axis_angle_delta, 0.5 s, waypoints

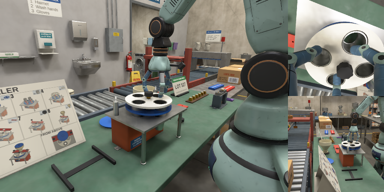R 338 -91 236, 0 0 -100, 45 89 0, 71, tips 0 -39 146, 34 20 147, -44 28 148. Base. Camera 101 548 426, 41 -86 -30, -90 -44 2

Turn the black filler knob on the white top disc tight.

position: -2.1 2.3 0.0; rotation: -0.48 0.67 -0.57 0.3; gripper: 5.8; thumb: 0.0 0.0 0.0; index: 0.0 0.0 0.0; middle: 1.5 -1.3 -0.2
base: 0.0 0.0 0.0
